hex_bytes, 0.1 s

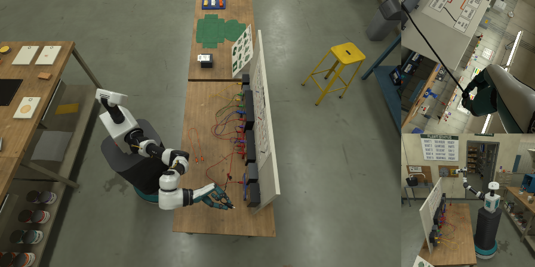R 56 861 145, 81 26 -53, 55 -1 84, 2, tips 12 36 124, 16 60 126, 6 45 62, -10 43 56, -22 42 51. Base. Camera 1562, -4 88 47, 100 5 0

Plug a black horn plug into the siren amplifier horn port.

800800800800800800FFF800800800800800800800800800800800800800800800800800800
